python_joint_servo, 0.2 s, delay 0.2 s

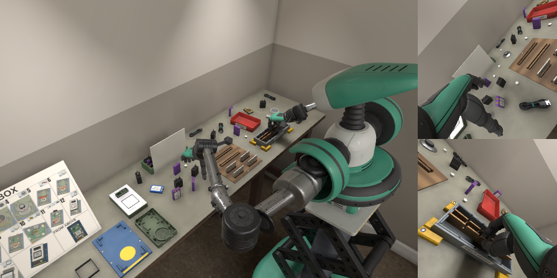R joints 103 67 -116 129 -150 62 -102, 484 -217 42, 12 -12 -98, 99 6 11, 0, tips 15 40 124, 23 53 125, 7 53 125, -10 43 56, -22 41 51. L joints 104 93 -95 125 77 -56 21, 459 328 144, 0 1 -100, -97 25 0, 96, tips 15 12 123, 21 -106 124, 4 -106 125, -13 -107 122, -28 -104 102. Torso joints 222. Base. Camera -204 863 964, 58 -52 -62, -67 -74 0
right.servo_j([1.797, 1.163, -2.033, 2.246, -2.626, 1.091, -1.780])
right.gripper.move(0.000)
right.move_thumb(0.015, 0.040, 0.124)
right.move_index(0.023, 0.053, 0.125)
right.move_middle(0.007, 0.053, 0.125)
right.move_ring(-0.010, 0.043, 0.056)
right.move_little(-0.022, 0.041, 0.051)
left.servo_j([1.813, 1.631, -1.653, 2.181, 1.353, -0.970, 0.360])
left.gripper.move(0.096)
left.move_thumb(0.015, 0.012, 0.123)
left.move_index(0.021, -0.106, 0.124)
left.move_middle(0.004, -0.106, 0.125)
left.move_ring(-0.013, -0.107, 0.122)
left.move_little(-0.028, -0.104, 0.102)
torso.move(0.222)
base.move(0.000, 0.000, 0.000)

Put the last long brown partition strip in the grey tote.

right.servo_j([1.822, 1.151, -2.075, 2.237, -2.639, 1.075, -1.757])
right.move_thumb(0.018, 0.052, 0.120)
right.move_index(0.022, 0.047, 0.122)
right.move_middle(0.006, 0.047, 0.122)
right.move_ring(-0.011, 0.043, 0.056)
right.move_little(-0.021, 0.041, 0.051)
left.servo_j([1.814, 1.628, -1.652, 2.179, 1.354, -0.973, 0.361])
